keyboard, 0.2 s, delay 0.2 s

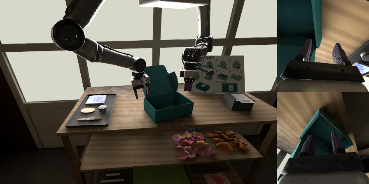R 266 303 696, 1 100 1, -30 1 -95, 45. L 18 344 695, 16 99 2, -97 17 -16, 60. Base. Camera 480, -1 43 90, 100 2 0

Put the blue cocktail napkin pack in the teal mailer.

B 20 39 -0.2
